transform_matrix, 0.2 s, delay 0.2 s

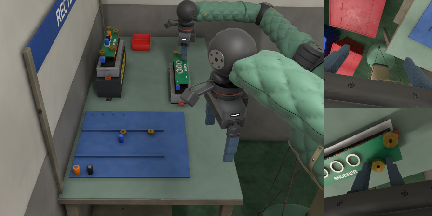R 457 -605 117, 1 0 -100, -35 -94 0, 32. L 607 208 368, 0 0 -100, 0 -100 0, 110. Base. Camera 853 729 876, -17 -77 -61, -98 21 2
right matrix: 0.935 -0.354 0.006 0.457 -0.354 -0.935 -0.001 -0.605 0.006 -0.001 -1.000 0.117; gripper: 0.032
left matrix: 1.000 0.001 -0.003 0.607 0.001 -1.000 0.001 0.208 -0.003 -0.001 -1.000 0.368; gripper: 0.110
base: 0.000 0.000 0.000

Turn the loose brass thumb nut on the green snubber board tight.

right matrix: 0.963 -0.268 0.003 0.456 -0.268 -0.963 0.001 -0.605 0.003 -0.002 -1.000 0.118; gripper: 0.000
left matrix: 1.000 0.001 -0.002 0.607 0.001 -1.000 0.001 0.208 -0.002 -0.001 -1.000 0.368
